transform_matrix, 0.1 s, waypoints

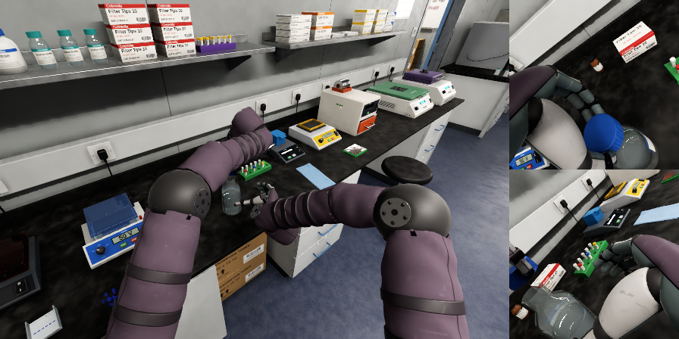R 719 105 139, 50 79 -35, 85 -53 0, 114, tips 15 -24 137, 21 109 141, 4 109 141, -13 110 136, -28 111 118. L 776 179 215, 0 0 -100, -60 -80 0, 41, tips 15 -10 140, 23 -67 141, 6 -66 141, -9 -37 57, -23 -35 52. Camera 62 10 723, 81 9 -58, 11 -99 0
right matrix: 0.186 0.846 0.500 0.719 0.293 -0.533 0.794 0.105 0.938 -0.001 -0.347 0.139; gripper: 0.114; thumb: 0.015 -0.024 0.137; index: 0.021 0.109 0.141; middle: 0.004 0.109 0.141; ring: -0.013 0.110 0.136; little: -0.028 0.111 0.118
left matrix: 0.797 -0.604 0.003 0.776 -0.604 -0.797 -0.005 0.179 0.005 0.002 -1.000 0.215; gripper: 0.041; thumb: 0.015 -0.010 0.140; index: 0.023 -0.067 0.141; middle: 0.006 -0.066 0.141; ring: -0.009 -0.037 0.057; little: -0.023 -0.035 0.052

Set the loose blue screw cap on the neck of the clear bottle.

right matrix: 0.189 0.839 0.510 0.730 0.284 -0.544 0.790 0.124 0.940 -0.004 -0.341 0.119
left matrix: 0.808 -0.589 0.000 0.769 -0.589 -0.808 -0.004 0.189 0.002 0.003 -1.000 0.213; gripper: 0.026; thumb: 0.016 -0.031 0.137; index: 0.022 -0.056 0.138; middle: 0.006 -0.056 0.137
